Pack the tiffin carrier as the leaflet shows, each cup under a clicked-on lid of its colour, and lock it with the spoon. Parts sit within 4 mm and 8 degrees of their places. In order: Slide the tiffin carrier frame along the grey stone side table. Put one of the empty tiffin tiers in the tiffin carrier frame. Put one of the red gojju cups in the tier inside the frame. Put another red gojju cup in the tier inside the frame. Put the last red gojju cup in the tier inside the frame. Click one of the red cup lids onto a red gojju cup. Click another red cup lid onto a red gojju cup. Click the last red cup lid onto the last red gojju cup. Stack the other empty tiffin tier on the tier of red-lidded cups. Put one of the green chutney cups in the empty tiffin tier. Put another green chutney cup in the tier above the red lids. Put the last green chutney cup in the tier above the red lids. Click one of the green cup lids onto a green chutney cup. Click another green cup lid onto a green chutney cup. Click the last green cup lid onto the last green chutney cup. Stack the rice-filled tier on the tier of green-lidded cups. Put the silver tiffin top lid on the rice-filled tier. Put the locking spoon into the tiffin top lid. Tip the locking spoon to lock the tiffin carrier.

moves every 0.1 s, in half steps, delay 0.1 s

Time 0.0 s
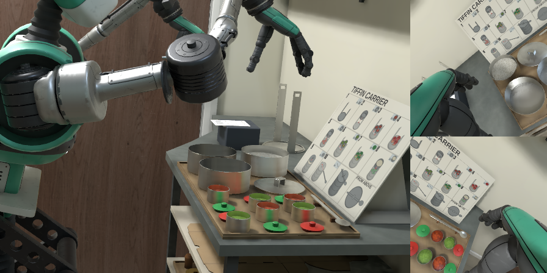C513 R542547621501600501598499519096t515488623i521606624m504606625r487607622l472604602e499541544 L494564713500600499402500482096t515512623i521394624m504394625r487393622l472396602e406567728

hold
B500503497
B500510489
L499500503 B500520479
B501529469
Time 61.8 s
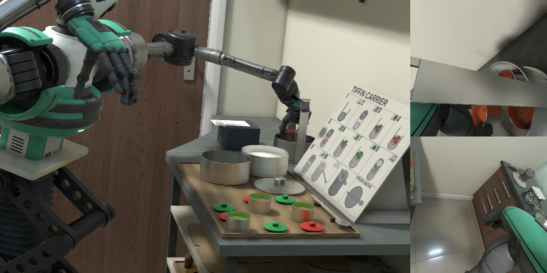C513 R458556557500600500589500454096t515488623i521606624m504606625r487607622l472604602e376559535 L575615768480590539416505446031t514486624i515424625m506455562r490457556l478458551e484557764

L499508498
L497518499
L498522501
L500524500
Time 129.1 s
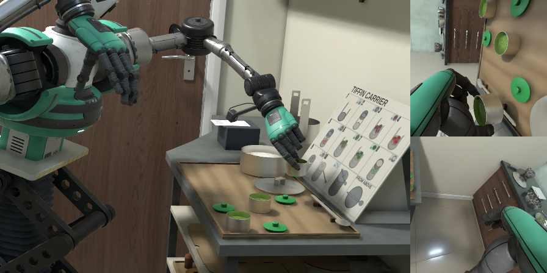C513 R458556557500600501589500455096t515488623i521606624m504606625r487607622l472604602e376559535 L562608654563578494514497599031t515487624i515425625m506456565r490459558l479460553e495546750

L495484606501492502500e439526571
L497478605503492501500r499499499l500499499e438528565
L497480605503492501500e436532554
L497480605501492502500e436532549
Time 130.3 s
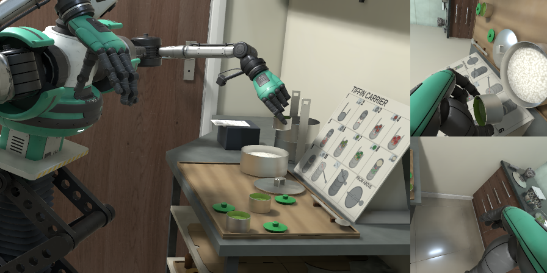C513 R458556557500600501589500455096t515488623i521606624m504606625r487607622l472604602e376558536 L560595721563578504497497600031t515487624i515425625m506455563r490457556l478458550e457565779

L498488607500492500500
L497492605501492502500
L497498598501492502500
L498504586501494502500
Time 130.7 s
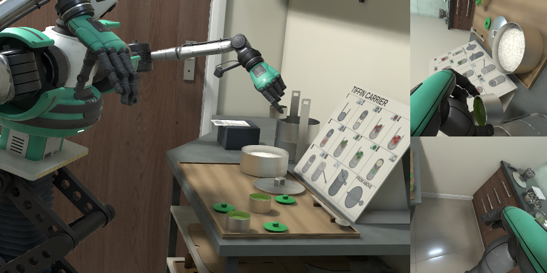C513 R458556557500600500589500455096t515488623i521606624m504606625r487607622l472604602e376558536 L560592744562578507491497600031t515487624i515425625m506455563r490457556l478458550e450570780

L499506567503496501500e493512499
L499504547502496499500
L499502523
hold
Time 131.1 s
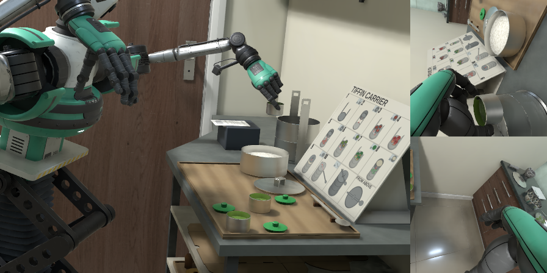C513 R458557557500600500589500455096t515488623i521606624m504606625r487607622l472604602e376559536 L559593759562578510488497599031t515487624i515425625m506455563r490457556l478458550e449572781

hold
hold
hold
L524500502
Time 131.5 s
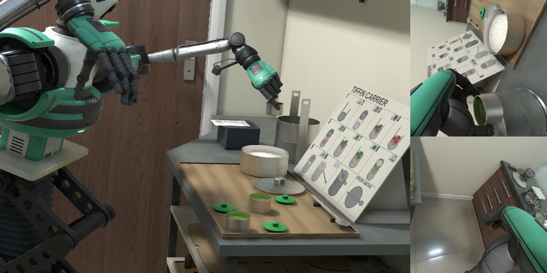C513 R458556557500600500589500455096t515488623i521606624m504606625r487607622l472604602e376559536 L559593760562578510488496599031t515487624i515425625m506455563r490457556l478458550e448572781

L549498505501500502500
L560498505
L558498505
L556498506
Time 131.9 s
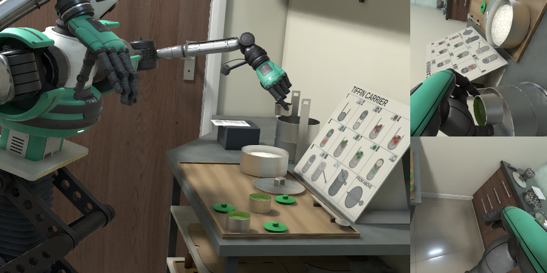C513 R458556557500600500589500455096t515488623i521606624m504606625r487607622l472604602e376559536 L568593761561579511488496599031t515487624i515425625m506455563r490457556l478458550e456566779

L554498506
L554498506
L553500505
L540514503
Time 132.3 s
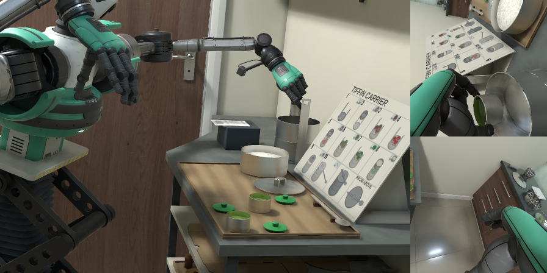C513 R458556557500600500589500455096t515488623i521606624m504606625r487607622l472604602e376559536 L580593762561579511488496599031t515487624i515425625m506455563r490457556l478458550e468558775

L526528501
L513534502
L505532502
L501520502
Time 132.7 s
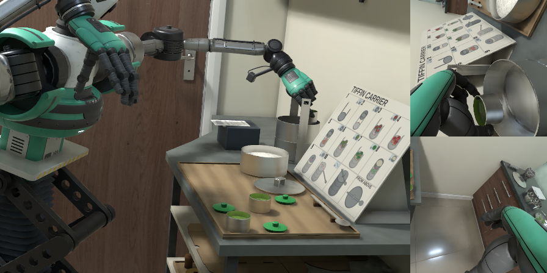C513 R458556557500600500589500454096t515488623i521606624m504606625r487607622l472604602e376559536 L586599762561579511488496599031t515487624i515425625m506455563r490457556l478458550e475555771

hold
hold
hold
L497508499
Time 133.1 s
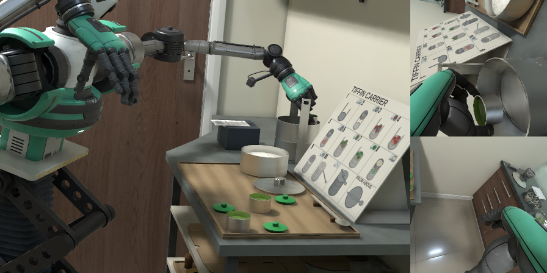C513 R458556557500600500589500454096t515488623i521606624m504606625r487607622l472604602e376559536 L587601763561578511488496599031t515487624i515425625m506455563r490457556l478458550e475556771

L497516499501500502500
L498522501
L498522501
L498522501
